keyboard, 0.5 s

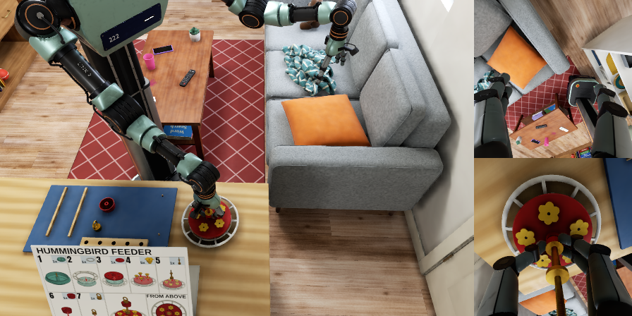R -122 1031 532, -3 100 3, -89 -4 46, 18, tips 0 -18 145, 12 16 146, -12 18 146. L 329 835 1023, 0 100 0, -67 0 -74, 126, tips 0 75 145, 12 -74 147, -12 -74 147. Base. Camera 1111, -2 80 60, 100 3 0

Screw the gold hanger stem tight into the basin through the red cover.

R> f1 q3 z8 thumb 0 -19 6 index 0 14 4 middle 0 17 5
